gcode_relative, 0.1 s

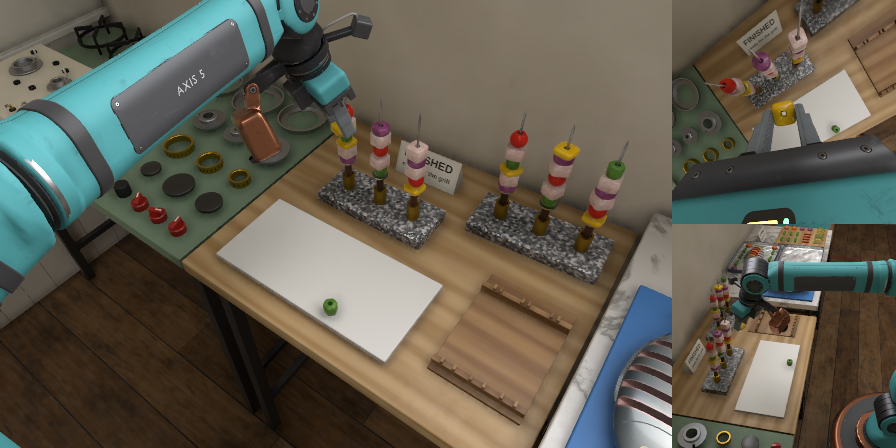R 664 3 265, 32 -15 -94, -43 -90 0, 30. Camera 120 -371 737, 55 41 -73, 54 -84 -6

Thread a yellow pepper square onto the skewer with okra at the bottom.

G91 G1 X24.0 Y-4.6 Z2.8 A-0.4 B0.0 C1.8 S28.6
